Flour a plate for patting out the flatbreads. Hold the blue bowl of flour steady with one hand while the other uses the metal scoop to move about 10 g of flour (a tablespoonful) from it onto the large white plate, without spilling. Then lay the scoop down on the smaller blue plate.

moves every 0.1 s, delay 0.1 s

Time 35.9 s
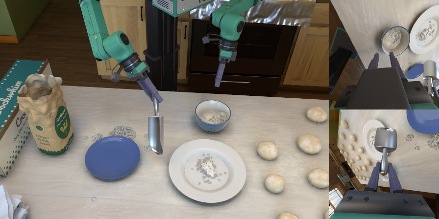C543 R494691463553580471442559556021e436615542 L551702502485597479485476404032e595638582

R483506505494496517500
R483507505494496516500 L500499502
R483508505494497516500
R482510505493497517500
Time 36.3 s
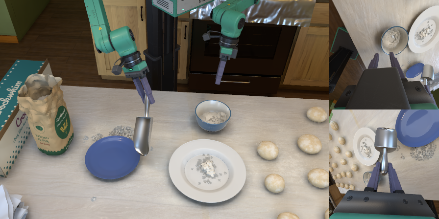C543 R487694464533588466425546548021e439607543 L551699502485597479485477404032e595638582

R482512504493497517500
R482514503493497516500
R482516502493496516500
R483517500493497515500
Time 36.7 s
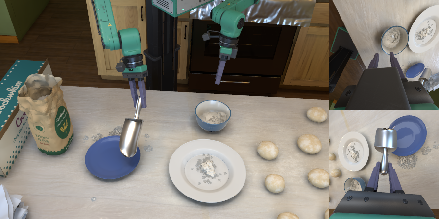C543 R478700465511590457413530540021e448598540 L551699503485597479485476404032e595638582

R485517499494498514500
R491519502495497511500
R494518503495496509500e547505476
R491515501495498510500e520512484
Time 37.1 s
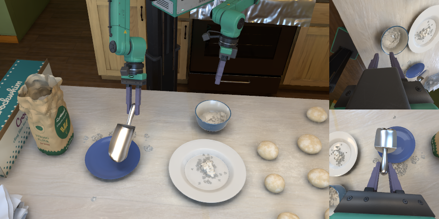C543 R472708464496586449407515533021e472592528 L551700502485597479485476404032e595638582

R483513501494499511500e512515485
R481518505493498512500e517521481
R483523508492497514500e520529478
R485524509491497515500e515534479
